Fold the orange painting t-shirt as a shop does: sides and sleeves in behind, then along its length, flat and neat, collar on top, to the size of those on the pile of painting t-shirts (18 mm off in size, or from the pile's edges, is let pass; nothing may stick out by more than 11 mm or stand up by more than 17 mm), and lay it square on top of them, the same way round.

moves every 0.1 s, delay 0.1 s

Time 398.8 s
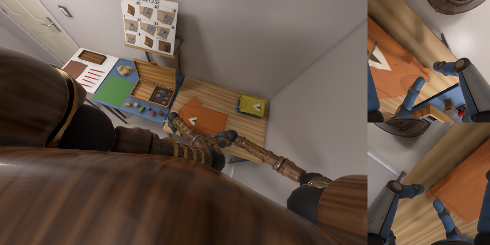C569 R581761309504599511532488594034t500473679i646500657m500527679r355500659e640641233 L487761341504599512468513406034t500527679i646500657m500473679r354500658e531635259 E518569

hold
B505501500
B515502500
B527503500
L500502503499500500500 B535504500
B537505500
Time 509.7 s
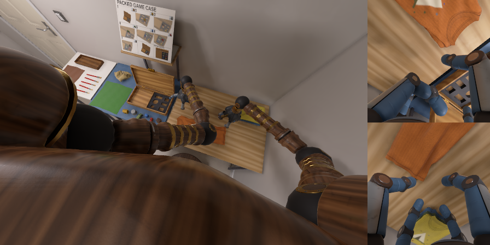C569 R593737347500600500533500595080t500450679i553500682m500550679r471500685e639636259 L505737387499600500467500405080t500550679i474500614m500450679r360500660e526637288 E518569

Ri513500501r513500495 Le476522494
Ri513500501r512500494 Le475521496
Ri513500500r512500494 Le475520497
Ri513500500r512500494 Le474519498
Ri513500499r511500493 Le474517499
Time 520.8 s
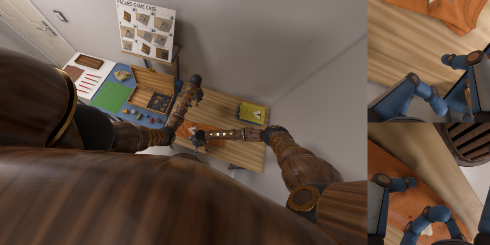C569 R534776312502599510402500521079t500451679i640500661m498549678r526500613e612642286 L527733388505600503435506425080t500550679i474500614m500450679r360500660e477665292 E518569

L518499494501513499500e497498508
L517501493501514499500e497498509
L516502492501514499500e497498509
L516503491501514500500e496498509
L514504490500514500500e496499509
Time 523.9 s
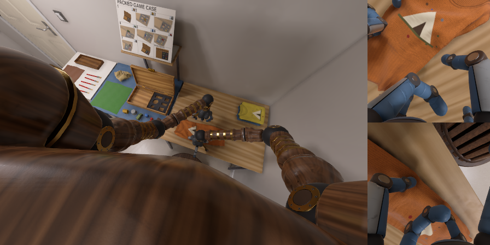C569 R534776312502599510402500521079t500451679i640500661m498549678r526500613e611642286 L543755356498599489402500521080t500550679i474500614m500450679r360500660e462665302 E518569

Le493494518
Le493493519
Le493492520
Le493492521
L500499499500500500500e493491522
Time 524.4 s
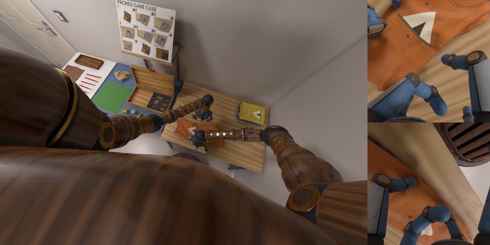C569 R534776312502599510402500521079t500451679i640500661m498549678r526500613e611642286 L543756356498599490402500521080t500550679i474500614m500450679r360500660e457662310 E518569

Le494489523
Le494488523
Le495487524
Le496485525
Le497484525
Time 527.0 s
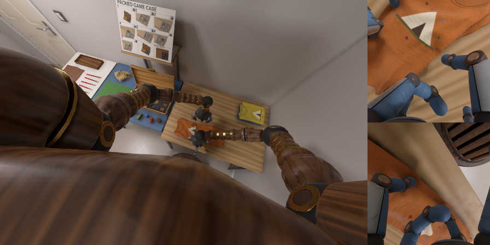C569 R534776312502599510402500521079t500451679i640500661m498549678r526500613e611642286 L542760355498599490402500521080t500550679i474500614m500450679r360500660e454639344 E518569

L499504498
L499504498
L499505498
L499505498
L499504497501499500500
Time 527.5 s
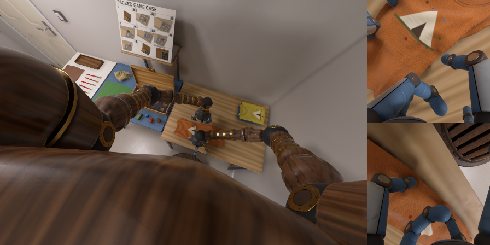C569 R534776312502599510402500521079t500451679i640500661m498549678r526500613e611642286 L542763355498599490402500521080t500550679i474500614m500450679r360500660e455640342 E518569

L499504497
L499505497
L499505498
L499505498
L499505498
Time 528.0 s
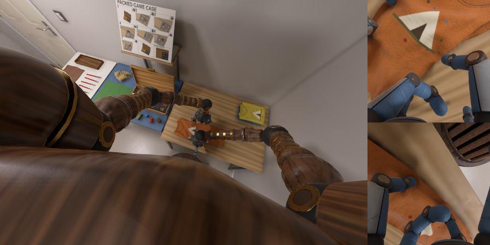C569 R534776312502599510402500521079t500451679i640500661m498549678r526500613e611642286 L542766354498600490402500520080t500550679i474500614m500450679r360500660e456642341 E518569

L500504498
L499504498
L499505498
L499505498
L499504498
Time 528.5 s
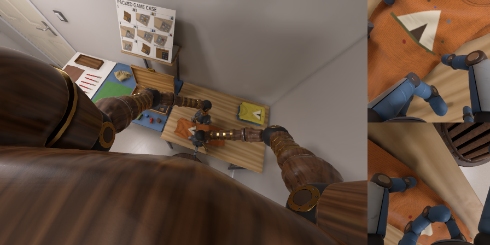C569 R534776312502599510402500521079t500451679i640500661m498549678r526500613e611642286 L542769353498600490402500520080t500550679i474500614m500450679r360500660e457643339 E518569

L499505498
L499505497
L499505497
L499504498501500499500
L499504498e504500500
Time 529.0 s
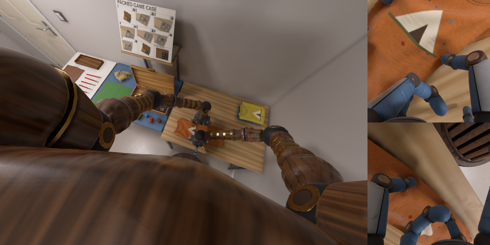C569 R534776312502599510402500521079t500451679i640500661m498549678r526500613e611642286 L541772352498600491402500520080t500550679i474500614m500450679r360500660e459644338 E518569

L499504498e506500501
L500505498
L499504498
L499502499
hold
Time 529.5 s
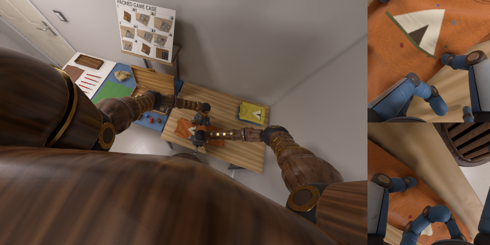C569 R534776312502599510402500521079t500451679i640500661m498549678r526500613e611642286 L541775352499600491402500520080t500550679i474500614m500450679r360500660e459644337 E518569

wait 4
L500499499
hold
L500499499
hold
hold
hold
R500502498500499499500
L500501499
hold
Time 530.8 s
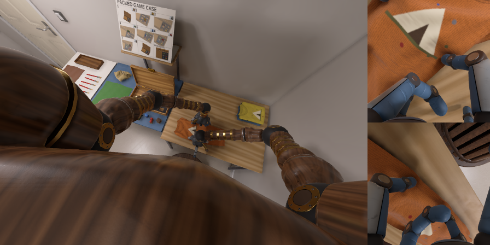C569 R534776312503599510402500521079t500451679i640500661m498549678r526500613e611642286 L542775352499600491402500520080t500550679i474500614m500450679r360500660e460644337 E518569

L499502499
L499502499
L499502499
L499501499
R500503498 L500501498
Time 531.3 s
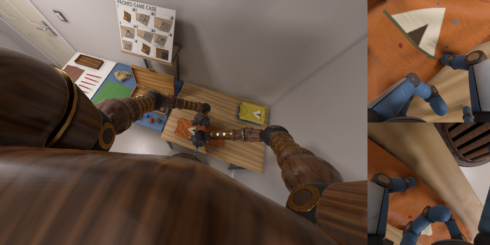C569 R534776312502599510402500521079t500451679i640500661m498549678r526500613e611642286 L541776352499600491402500520080t500550679i474500614m500450679r360500660e461645337 E518569

L500501498
R500502498 L499501499
L499502499
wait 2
Lt500493500m500507500
hold
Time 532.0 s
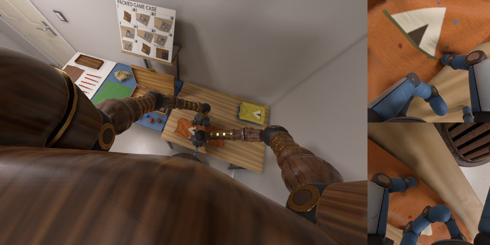C569 R534776312502599510402500521079t500451679i640500661m498549678r526500613e611642286 L542777352498600491402500520080t500550679i474500614m500451679r360500660e461645337 E518569

hold
Lt500497500
hold
hold
hold
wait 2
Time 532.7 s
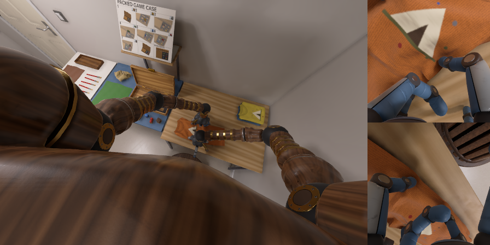C569 R534776312502599510402500521079t500451679i640500661m498549678r526500613e611642286 L542777352498600491402500520066t500542679i474500614m500457678r360500660e461645337 E518569

Rt500507502m502495501
hold
Rt500509501m502495501
Rt500512499m502495501
Rt500513498m502495501
Rm502495501
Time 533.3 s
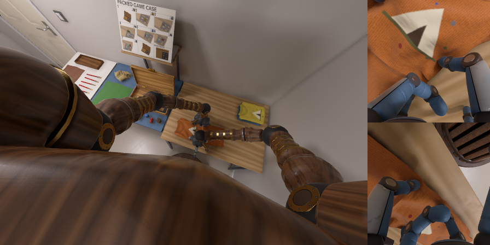C569 R534776312503599510402501521061t500463680i640500661m498543679r526500613e611642286 L542777352498600491402500520066t500542679i474500614m500457678r360500660e461645337 E518569

Rm502495501
R501503498t500502500m502495501
Rm502494501
Rm502494500
Rm502493500
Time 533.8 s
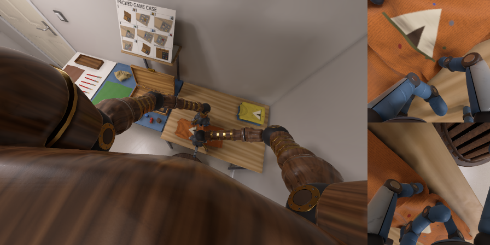C569 R533776312502599510402500521048t500470679i640500661m498537679r526500613e612642286 L542777352498600491402500520066t500542679i474500614m500457678r360500660e461645337 E518569

Rm502494500
hold
Lt500493502m500505501
hold
Lt500493502m500505501
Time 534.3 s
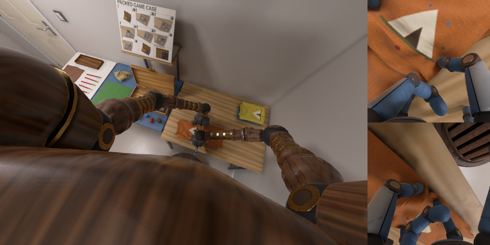C569 R534776312502599510402500521040t500470679i640500661m499530679r526500613e612642286 L542776352498600491402500520061t500539680i474500614m500459679r360500660e461645337 E518569

Lt500493502m500505501
Lt500492501m500505501
Lt500489499m500505501
Rt500501499 Lt500488497m499505500
Lt500492498m499505501
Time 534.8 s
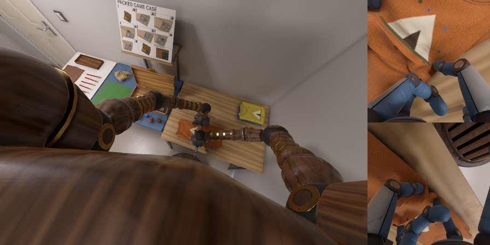C569 R534776312502599510402500521040t500470679i640500661m499529679r526500613e611642286 L542776352498600491402500520040t500526681i474500614m501466680r360500660e462645337 E518569

Rt500502499 Lm499505500
Lm499505501
Lm499506500
Lt500499499m499506500
Rt500501499 Lt500497498m499507499
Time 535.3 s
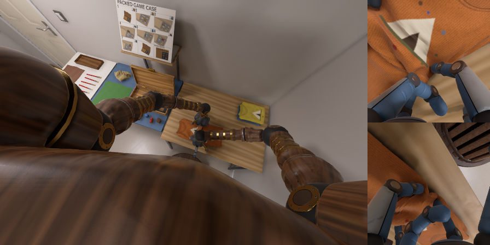C569 R533776312502599510402500521038t500472678i640500661m499529678r526500613e611642286 L542776352499600491402501520026t500520679i474500614m501474680r360500660e461645337 E518569

Rt500509499m501495500 Lt500497498
Rt500505503
Rt500505503m501495500
Rt500505502m501495500 Lt500499499
Rt500508500m501495500
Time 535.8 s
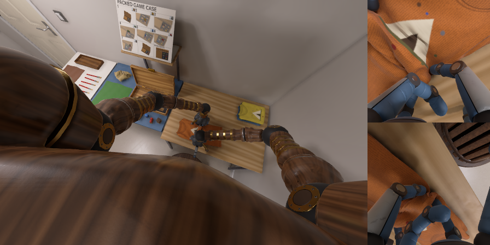C569 R534776312503599510402500521026t500479680i640500661m499524678r526500613e611642286 L542777352499600491402501520017t500517677i474500614m501481679r360500660e461645336 E518569

Rt500510498m501495500
Rt500513496m501495500
Rt500511496m501495500
Rt500508496m501495500
Rm501495500
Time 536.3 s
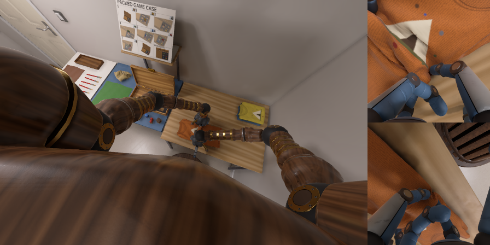C569 R533776312503599510402500521008t500492678i640500661m499519679r526500613e611642286 L542777352499600491402501520016t500516676i474500614m500481678r360500660e461645336 E518569

Rm501495500
Rm501495500
Rm501494499
Rm501493498
Rm502492498 Lt500494502m500505500
R501504499500500499500m502492497
Rm502491497 Lt500492500m499505500
R502504498m501491496 L499501499t500492497m499505499
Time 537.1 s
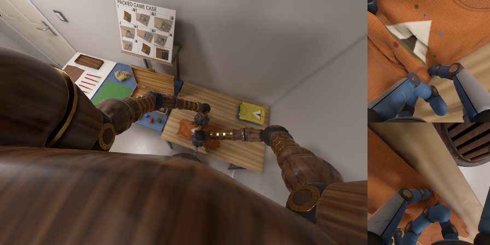C569 R533776312502599511402500521006t500490678i640500661m499516680r526500613e612642286 L542777352499600491402501520008t500512678i474500614m501484678r360500660e461645337 E518569

Lt500493497m499506499
Rm502490496 Lt500495497m499507498
Lt500495497m499508497
hold
hold
hold
hold
hold
hold
hold
hold
hold
hold
Rt500507496
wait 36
R502501499 L499497499500500501500
R502497499 L498492499501501502500
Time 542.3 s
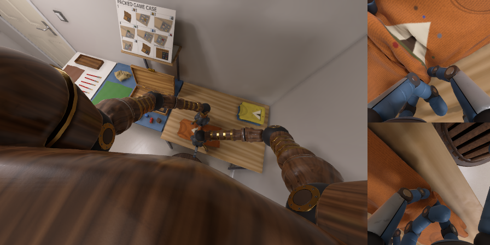C569 R533776312502599511402500521006t500490679i640500661m499515680r526500613e612642286 L542777352499600491402501520002t500509678i474500614m501487679r360500660e461645337 E518569

R501492499499501499500 L499488499
R500488498 L499486499
R499485498 L500484500
R499484499 L500483500
R499482500 L500482499
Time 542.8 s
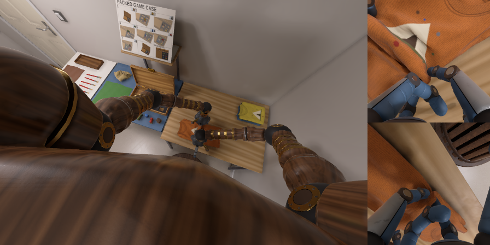C569 R534771311503599510402501521005t500490679i640500661m499514680r526500613e614640287 L541770352497600492402499521002t500509678i474500614m501487679r360500660e458643339 E518569

R500481499 L499481499
R500480500 L500480500e494492509
R499479500 L500479500e495491510
R499478499 L500477499499501500500e495491509
R499476499 L500476499
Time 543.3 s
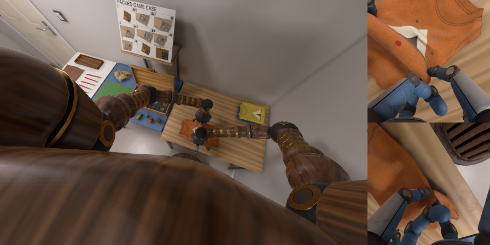C569 R533760312503599510402501521005t500490679i640500661m499514680r526500613e618636288 L542760352497600492402499521002t500509678i474500614m501487679r360500660e453640343 E518569

R499475500500501500500 L500476499
R499475499 L500475499
R499475500 L500474500500501500500
R499476500 L500475500
R499476500500501499500 L501475500e499489509
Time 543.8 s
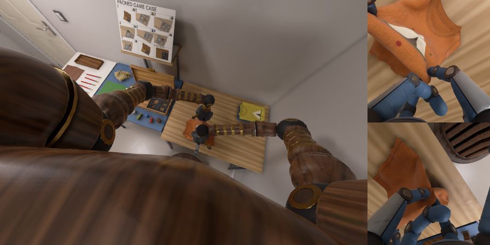C569 R533747312503599510403500522005t500490679i640500661m499514680r526500613e623631290 L542746352498600492402500522002t500509678i474500614m501487679r360500660e448636347 E518569

R499475500 L501475500500501501500e500488510
R499476500500501500500 L501476500e499490509
R499477500500501500500 L501477500500501500500e499491508
R499477501500501500500 L501477501499501500500
R499478502500502499500e503490507 L501478501499502500500
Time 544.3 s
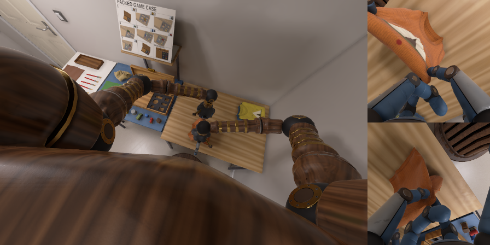C569 R533733312503599510403501524005t500490679i640500661m500514680r526500613e626626292 L543733352497600492403499524002t500509678i474500614m501487679r360500660e446630352 E518569

R499480503 L502479502
R500481503500501500500 L503480502500501500500
R500482503500502500500 L503482502500502500500
R500484503 L503483502
R500486503500501500500 L503485503500501500500
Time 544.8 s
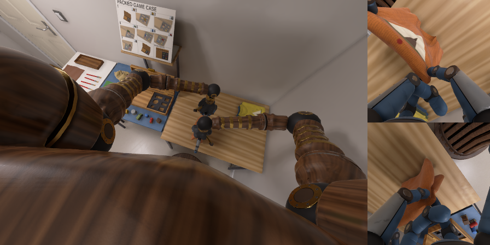C569 R533722314504599510404501527005t500490679i640500661m500514680r526500613e628622294 L544722354497600492404500527002t500509678i474500614m501487679r360500660e445626355 E518569

R501487503500501500500m500491495 L503487502500501500500
R501488503500501500500 L502489501500502501500
R500490502500501500500 L501491501
L501494501
hold
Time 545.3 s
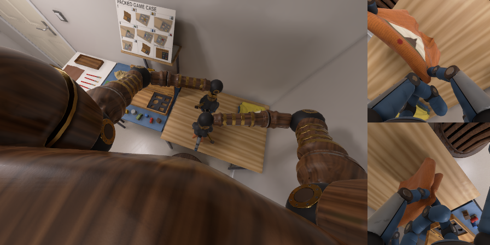C569 R533716316504599509404501529005t500490679i640500661m500514680r526500613e630619295 L546715355496600492404499529002t500509678i474500614m501487679r360500660e446623357 E518569

hold
hold
hold
hold
hold
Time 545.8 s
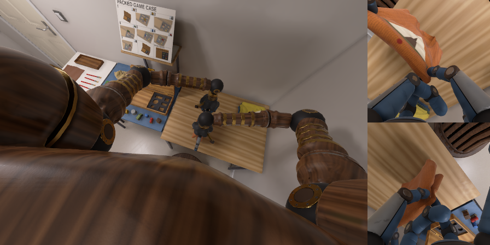C569 R533715316504599509404501529005t500490679i640500661m500514680r526500613e630619295 L546715356496600492404499529002t500509678i474500614m501487679r360500660e447622357 E518569

hold
hold
hold
hold
hold
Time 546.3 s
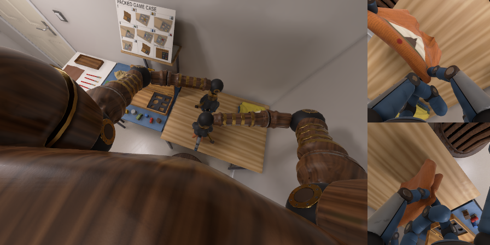C569 R533715316504599509404501529005t500490679i640500661m500514680r526500613e630619295 L546715356496600492404499529002t500509678i474500614m501487679r360500660e446622357 E518569

hold
hold
hold
hold
hold
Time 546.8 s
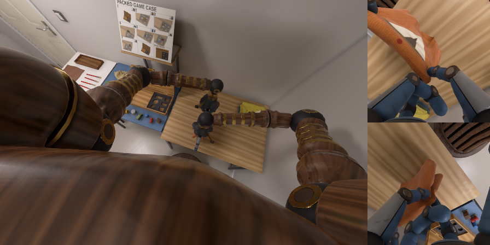C569 R533715316504599509404501529005t500490679i640500661m500514680r526500613e630619295 L546715356496600492404499529002t500509678i474500614m501487679r360500660e446622357 E518569

R502498502501498500500 L498499503500498498500
R505497505501496500500 L496499508499495498500
R507497508500494500500 L495498511499493498500
R508497510500492499500 L495498512500493499500
R508497511500491499500 L496498514500492499500e496498501
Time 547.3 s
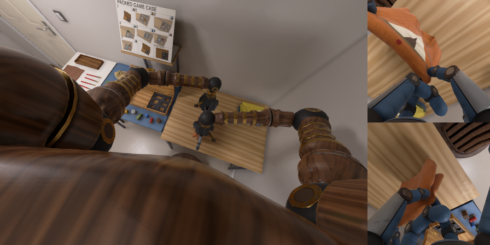C569 R535715319503599510403501524005t500490679i640500661m499514680r526500613e631616296 L545714359499600491403501523002t500509678i474500614m501487679r360500660e443623356 E518569

R509497512500491498500 L496497515500491499500
R510497515500490498500 L495496517500490498500
R510497516499490499500 L495497517500489498500
R512496518500489498500 L495497518500488498500
R513496520500488498500e502477512 L495497519500488498500
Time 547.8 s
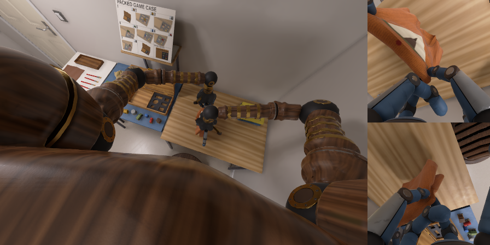C569 R541714327504599510400503505005t500490679i640500661m499514680r526500613e633608300 L543713368503600491400504505002t500509678i474500614m501487679r360500660e439623356 E518569

R513497521500487498500e501477512 L494497521501487498500
R514497523500487498500e500478511 L494497521501487497500
R515497525501486497500 L495497522501486497500
R516497528501486497500 L495498523501485497500
R516498529501485497500 L495498523501485497500
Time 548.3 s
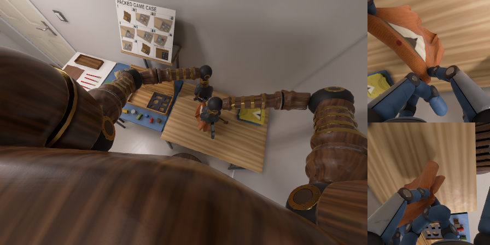C569 R549712340506599512402508480005t500490679i640500661m499514680r526500613e634596306 L540712380510599493402508480002t500509678i474500614m501487679r360500660e435625354 E518569

R517498530501485497500 L495498523501485497500e497500500
R517499532502485497500 L496499524502485497500
R518499534502484497500 L497499525502484497500
R518499536502483497500e493482511 L496499524502483497500
R518499539503483497500e491483512 L496499524503483496500m498508496
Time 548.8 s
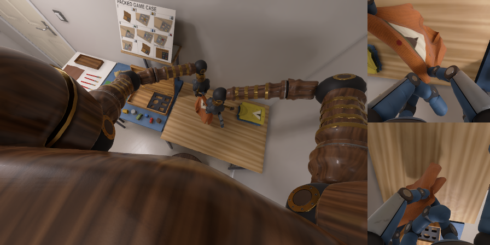C569 R558712358508598516413514453005t500490679i640500661m498514680r526500613e633586311 L538712394517599498413514452002t500509678i474500614m502487679r360500660e432626352 E518569

R518498541503483496500 L497499525504483496500
R518498541503483496500 L498500525504483496500
R517499540504483497500 L500500524504483496500
R517500541505485497500e497509500 L501500524504484497500e508501500
R516499540504486497500e496512500 L503499524504486497500e511498503
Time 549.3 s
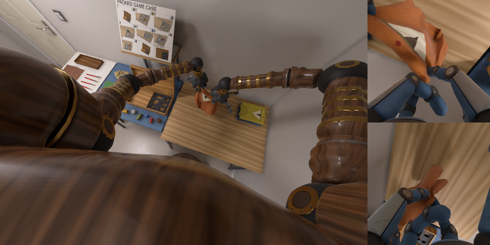C569 R568712381508597523434522428005t500490678i640500661m498514680r526500613e629578315 L537712409522597510434523428002t500508678i474500614m502487679r360500660e432630350 E518569

R515500538504488497500e492507504 L504499524504488497500
R513500536505490498500e490505506 L505500524505490498500
R511501534505491498500e489505506 L505500524505491498500
R511501533504492498500 L505501523504492498500
R511502531504493498500 L506502522504493498500
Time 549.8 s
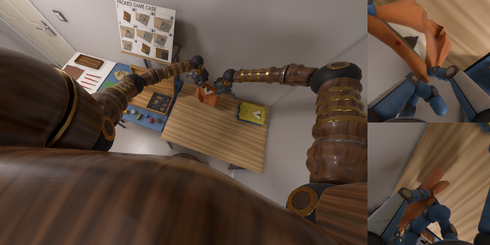C569 R576712403506595531453530417005t500490678i640500661m498514680r526500613e625581317 L539713423523595522453530417002t500508678i474500614m502487679r360500660e436629351 E518569

R510503530504494499500 L506503521504494498500
R510504528504495499500e490523500 L506503521504494499500
R509505525504495499500e489525500 L506504520504495499500
R509505522504496499500 L507504518503496499500
R507504521504497499500 L506504517503496499500
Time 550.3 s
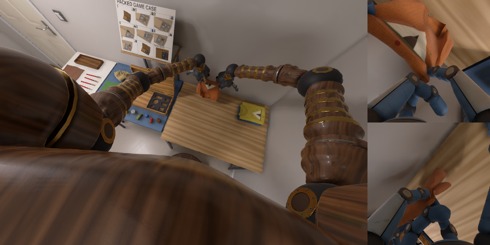C569 R582715420504593537464536414005t500490678i640500661m497514680r526500613e620589318 L543715436523593530464536414002t500508677i474500614m502487679r360500660e445628352 E518569

R506505520503498499500 L504504516503497499500
R505504517503498499500 L504503514503498499500
R505503515503498499500 L504503513503498499500
R505503513502499499500 L504503511503498499500
R503503510502499499500 L503503508
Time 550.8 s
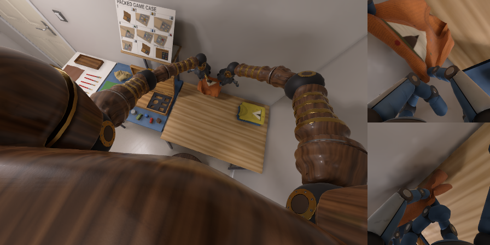C569 R585718432504591542469541414005t500490679i640500661m497514680r526500613e613595320 L546718446522591535469541414002t500508677i474500614m502487679r360500660e454626353 E518569

R501505502 L501505501
R498508494 L498508495501500500500
R496510490 L496510490e502503498
R496512488502500499500 L496512488501500499500e500505497
R496513486 L496514487
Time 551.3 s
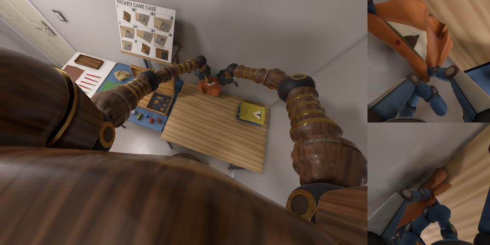C569 R585722433504590543470542414005t500490679i640500661m497514680r526500613e609599320 L546722447522590537470542414002t500508677i474500614m502487679r360500660e456627353 E518569

R495514485e495509498 L496515485501500500500
R495516483501500500500e496509498 L494515483
R494516481 L493516481501500500500
R493516478501500500500 L494516479502500499500
R493516477502500499500 L493517477
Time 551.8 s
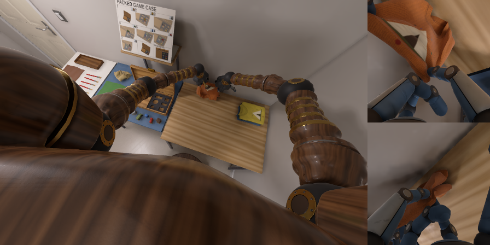C569 R583731426505589545470544415005t500490679i640500661m497514680r526500613e611602318 L544731439523589538471544415002t500508677i474500614m502487679r360500660e451633348 E518569

R492517475 L492517475501500499500
R491518473501500500500 L491518474e491513487
R492518473501500500500 L491519474501500500500e492513486
R491519473501500499500 L492519473502500500500e492514484
R492520473502500499500 L492519473
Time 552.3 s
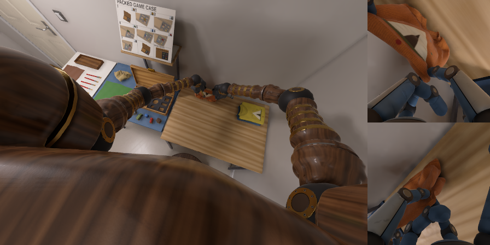C569 R579741413505588547471547416005t500490679i640500661m497514680r526500613e615609313 L540741427524588541471546416002t500508677i474500614m502487679r360500660e444643339 E518569

R490520472 L491520473501500499500
R492520472501500500500 L491520472501500499500
R491520472502500499500 L491520472502500500500
R491520472 L491519473e495513480
R491518473501500500500 L491518473501500500500e495511481
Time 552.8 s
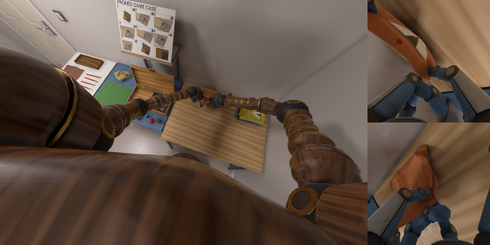C569 R574752399507587550471549418005t500490679i640500661m497514680r526500613e617620304 L535753412525587543472549418002t500508677i474500614m502487679r360500660e438652326 E518569

R492517474 L491517473e494510481
R491516474 L492516473e495510481
R491514474 L491514474e495510482
R492513475 L491513475e495508482
R492512476 L492512476e496507483
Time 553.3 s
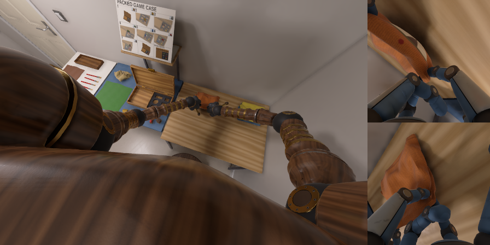C569 R570762385507586550471550418005t500490679i640500661m497514680r526500613e618629296 L531762398525586544472550418002t500508677i474500614m502487679r360500660e433659314 E518569

R492510477 L492511477e496506484
R493510479 L493510479e496506486
R494509480 L494509480e497505487
R494508481 L494507482e497504489
R495506484 L494506484e497502491
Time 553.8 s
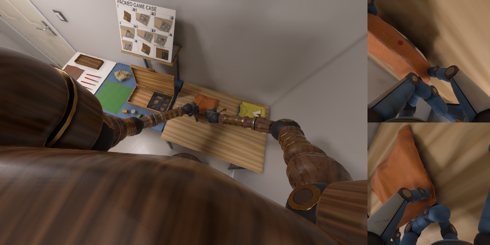C569 R566768373507586550471550418005t500490679i640500661m497514680r526500613e618635290 L527768387525586544472550418002t500508677i474500614m502487679r360500660e430663304 E518569

R496505486 L495505486e497502493
R496504488 L496504488e498502494
R497502492 L498502492e500501498
R499500497 Le501500501
hold
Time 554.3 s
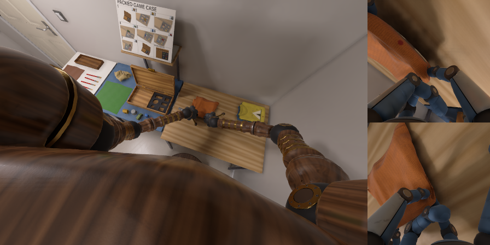C569 R564771367507586550471550418005t500490679i640500661m497514680r526500613e619638286 L525771380525586544472550418002t500508677i474500614m502487679r360500660e428664300 E518569

hold
hold
L499499499
hold
hold
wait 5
